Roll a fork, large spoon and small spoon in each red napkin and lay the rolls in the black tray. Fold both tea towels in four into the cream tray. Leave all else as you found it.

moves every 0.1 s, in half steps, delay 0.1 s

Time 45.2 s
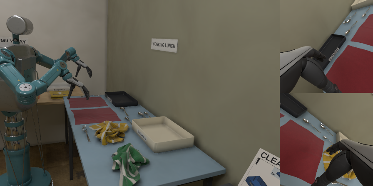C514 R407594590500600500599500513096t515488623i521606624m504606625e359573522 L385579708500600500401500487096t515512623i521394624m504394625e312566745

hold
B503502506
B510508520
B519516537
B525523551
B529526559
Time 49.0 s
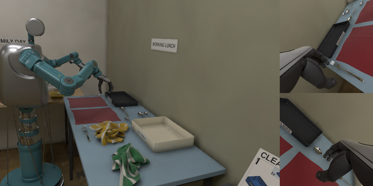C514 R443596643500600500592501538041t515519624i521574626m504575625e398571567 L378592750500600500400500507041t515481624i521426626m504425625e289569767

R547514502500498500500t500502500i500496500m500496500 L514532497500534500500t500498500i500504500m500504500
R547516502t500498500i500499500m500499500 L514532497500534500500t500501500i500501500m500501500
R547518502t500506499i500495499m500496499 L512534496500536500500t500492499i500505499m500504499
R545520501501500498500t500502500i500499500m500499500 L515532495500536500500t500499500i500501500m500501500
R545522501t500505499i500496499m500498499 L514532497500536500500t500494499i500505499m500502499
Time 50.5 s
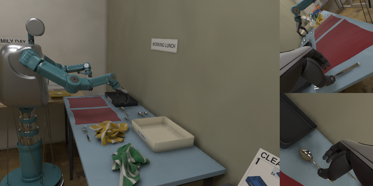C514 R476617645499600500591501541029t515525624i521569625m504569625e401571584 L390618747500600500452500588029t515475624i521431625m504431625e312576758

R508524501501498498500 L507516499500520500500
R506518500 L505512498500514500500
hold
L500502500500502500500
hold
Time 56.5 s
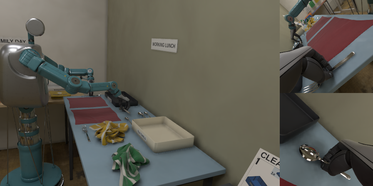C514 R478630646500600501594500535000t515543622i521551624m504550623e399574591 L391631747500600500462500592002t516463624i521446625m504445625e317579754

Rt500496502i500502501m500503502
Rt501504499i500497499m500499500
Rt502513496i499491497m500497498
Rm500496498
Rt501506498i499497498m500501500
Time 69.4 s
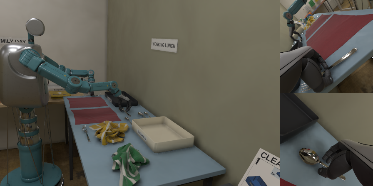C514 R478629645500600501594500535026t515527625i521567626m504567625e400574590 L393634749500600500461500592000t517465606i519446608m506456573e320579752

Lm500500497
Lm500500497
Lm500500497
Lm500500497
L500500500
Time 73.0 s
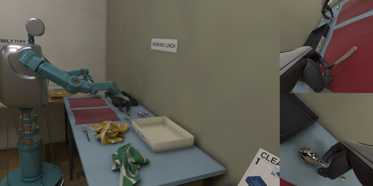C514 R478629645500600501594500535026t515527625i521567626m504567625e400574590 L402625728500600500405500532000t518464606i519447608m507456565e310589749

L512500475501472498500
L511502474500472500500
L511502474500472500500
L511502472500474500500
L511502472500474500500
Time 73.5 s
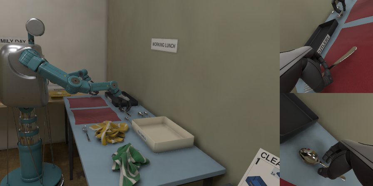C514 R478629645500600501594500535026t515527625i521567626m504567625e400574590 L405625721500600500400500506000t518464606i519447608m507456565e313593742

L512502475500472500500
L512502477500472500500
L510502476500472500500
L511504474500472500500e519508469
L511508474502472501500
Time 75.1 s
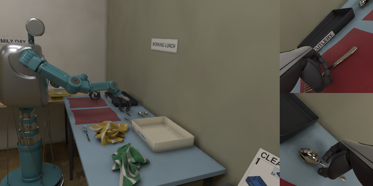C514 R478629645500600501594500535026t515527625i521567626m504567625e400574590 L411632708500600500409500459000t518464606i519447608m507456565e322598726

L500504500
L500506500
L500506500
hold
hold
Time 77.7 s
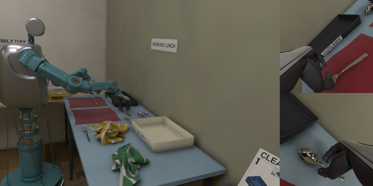C514 R478628645500600501594500535026t515527625i521567626m504567625e400574590 L409619714500600500409500459012t517472606i518434608m507456574e322595731

R500492500 L470468583e468480558
R500494500 L472474584499502502500e465478555
R500494500 L473478586e462478549
R500492500 L474484584
R500494500 L477490577
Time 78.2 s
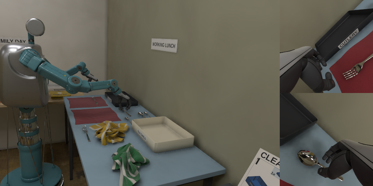C514 R478626645500600501594500535026t515527625i521567626m504567625e400573589 L400610738500600500408500461012t517472606i518434608m507456574e311589747

R500496500 L482492564
R500498500 L487496549
R501498498 L490498535
L495500517
hold
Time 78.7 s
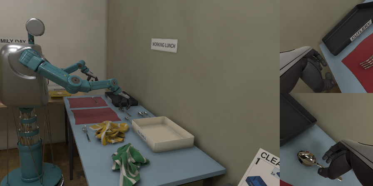C514 R478625645500600501594500535026t515527625i521567626m504567625e400573589 L396609751500600500408500461012t517472606i518434608m507456574e307587752

L500500500
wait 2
Rt500499500i500502500m500499499
Rt500491501i499511502m500492494
Rt500477502i497525502m501481478
Rt500467499i495530499m501480463
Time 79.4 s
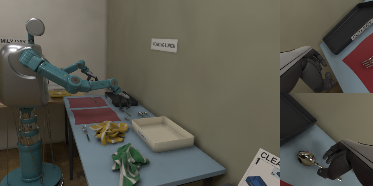C514 R478625645500600501594500535031t515522625i521574627m505562621e400573589 L396609752500600500408500461012t517472606i518434608m507456574e306587752

Rt500470497i497526496m500487461
Ri496516496m500494475
Rm501498487
Rm501499494
Rm501500496
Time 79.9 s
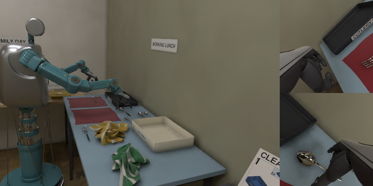C514 R478625645500600501594500535071t515488623i515605624m506544577e400573589 L396609752500600500408500461012t517472606i518434608m507456574e306587752

Rt500509501i500495501
Rt500511501i500489501
R500502500500498500500t500513501i500488501
R500502500500496500500t500510498i500487496
R500504500500496500500t500511491i500487487
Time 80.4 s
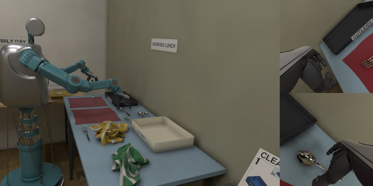C514 R478625645500600501593500537050t515502624i515591625m506544575e400573589 L396609751500600500408500461012t517472606i518434608m507456574e306587752

R500504500500496500500t501513483i501487483
R500504500500496500500t501510485i501490487
R500504500500494500500t500509490i501490494
R498506499500494500500t501511496i501490499
R500506500500496500500t501510499i501488500
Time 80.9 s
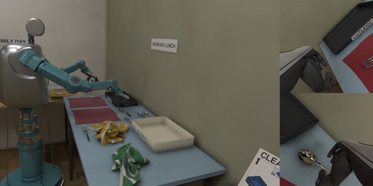C514 R478626645500600501591500541023t516519607i517572608m506544575e400573589 L396609752500600500408500461012t517472606i518434608m507456574e306587752

R500506500500496500500t501510499i500495500
R500504500500494500500i501496500
R500504500t500502500i500499500
R500504500500496500500t500494500i501495499m500500499
R500504500500494500500t500497500i500499500m499500500
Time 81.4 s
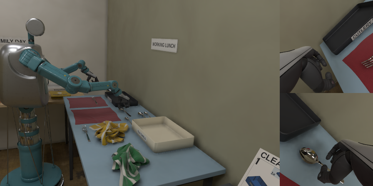C514 R478628645500600500590500544012t517527607i518564608m506544574e400573589 L396609751500600500408500461012t517472606i518434608m507456574e306587752

R500506500500494500500t500502500m499500500
R500506500500496500500t500504499i500498499m500500499
R500504500500496500500t500501500i500501500m501500500
Rt500501500i500499500
R500502500500498500500t501502500i500501500m500500501
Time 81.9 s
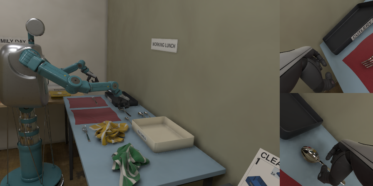C514 R478629645500600500588500548010t517528606i518563607m506544574e400573589 L396609752500600500408500461012t517472606i518434608m507456574e306587752

hold
Rt500501500
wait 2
R500502500
R500506500
R500510500
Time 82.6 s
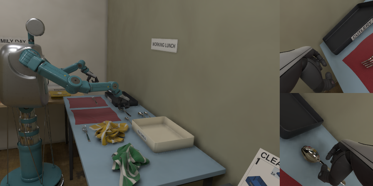C514 R478629645500600500588500548008t518530606i518563607m506544574e400573589 L396609751500600500408500461012t517472606i518434608m507456574e306587752

R500512500
R500514500
R500514500
R500510500
R500508500
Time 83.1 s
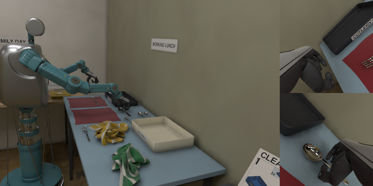C514 R478633645500600500588500548008t518530606i518563607m506544574e400574591 L396609752500600500408500461012t517472606i518434608m507456574e306587752

hold
hold
hold
Rt500505500i500496500
hold
Ri500495500
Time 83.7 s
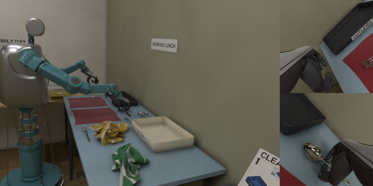C514 R478633645500600500588500548006t517532606i518562608m506544574e399574591 L396609752500600500408500461012t517472606i518434608m507456574e306587752

Ri500495500
Rt500501500i501495500
Rt500501500i501495500
Rt500502500i501495500
Rt500503500i500495500
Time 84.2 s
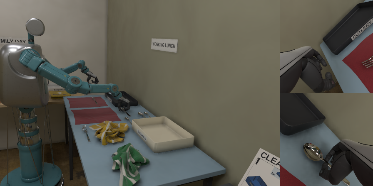C514 R478633645500600500588500548000t518536607i519554608m506544574e399574591 L396609752500600500408500461012t517472606i518434608m507456574e306587752

Rt500500499i500499499
Rt500502498i500498498m500500498
Rm500500497
Rt501504498i501496498m500500497
Rm500500497
Rm500500497
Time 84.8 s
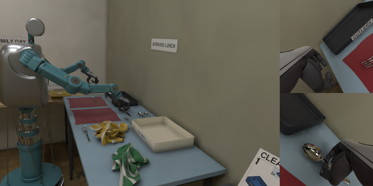C514 R478633645500600500588500548000t517536606i519553607m506544572e399574591 L396609751500600500408500461012t517472606i518434608m507456574e306587752

Rm500500497
Rt500502500
Rt500501500i500499500m500500501
Rt500498501i500502501m500500502
Rt500492501i499510501
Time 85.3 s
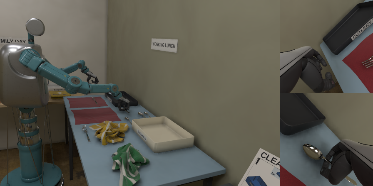C514 R478633645500600500588500548000t518539605i520551607m506544568e399574591 L396609752500600500408500461012t517472606i518434608m507456574e306587752

Rt499491502i498512501m500500502
Rt500493501m500500504
Rt500498500i499505500
hold
hold
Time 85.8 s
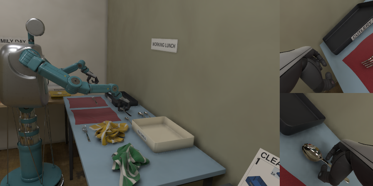C514 R478633645500600500588500548008t518531606i518564608m506544574e399574591 L396609752500600500408500461012t517472606i518434608m507456574e306587752

hold
R501498498
R500496496
R500494496
R502496496
hold
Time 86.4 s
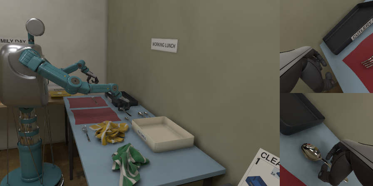C514 R478633644500600500588500548008t518531606i518564608m506544574e399574590 L396609751500600500408500461012t517472606i518434608m507456574e306587752

R501498498
hold
hold
hold
R499502502500494500500
R499502502500490500500
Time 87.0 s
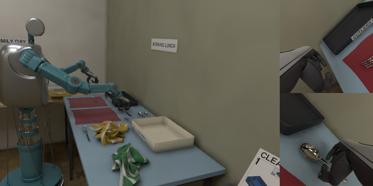C514 R478632644500600500588500548008t518531606i518564608m506544574e400574590 L396609752500600500408500461012t517472606i518434608m507456574e306587752

hold
hold
hold
Rt500505500i500495500
hold
Ri501495500
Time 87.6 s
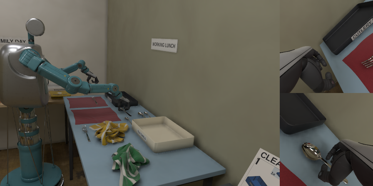C514 R478632644500600500585500552005t518533606i518562608m506544574e400574590 L396609752500600500408500461012t517472606i518434608m507456574e306587752

Ri501495500
Ri501495500
Rt500501500i500495500
Rt500502500i500495500
Rt500503500i500496500
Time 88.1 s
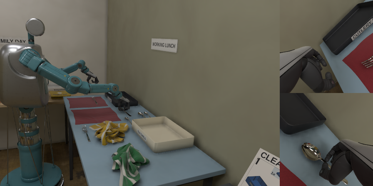C514 R478632644500600500585500552000t518536606i519554608m506544574e400574590 L396609752500600500408500461012t517472606i518434608m507456574e306587752

Rt500499500i500499500
Rt500501499i500498498m500500499
Rt501502498i501497497m500500497
hold
Rt501503499i501497499m500500497
Rt500503499m500500497
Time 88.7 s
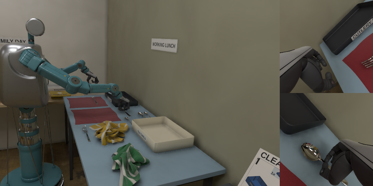C514 R478632644500600500585500552000t518537606i519552607m507544572e400574590 L396609752500600500408500461012t517472606i518434608m507456574e306587752

Ri500497499m500500497
Rm500500497
hold
Rt500504498m500500497
R500496500
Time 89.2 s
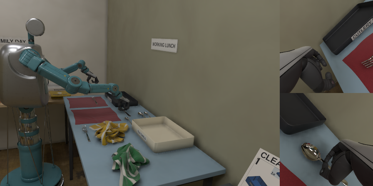C514 R478632644500600500585500552000t518537606i519552608m507544567e400574590 L396609752500600500408500461012t517472606i518434608m507456574e306587752

R500490500
R500484500
R500484500
R500484500
R500484500
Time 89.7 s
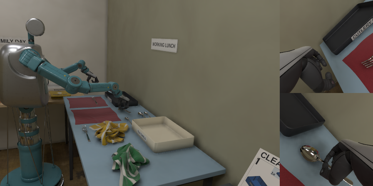C514 R478629644500600500585500552000t517537606i519552607m507544565e400573589 L396609751500600500408500461012t517472606i518434608m507456574e306587752

R500484500
R500486500
hold
hold
R500500500
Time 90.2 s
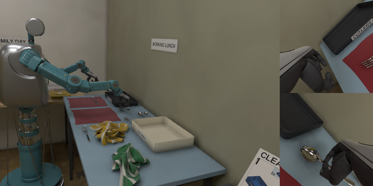C514 R478626644500600500585500552000t517537606i519552607m507544565e400572588 L396609752500600500408500461012t517472606i518434608m507456574e306587752

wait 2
R491498505
R478494512500502500500
R465492518
R455488525500504500500
R443488533499506502500
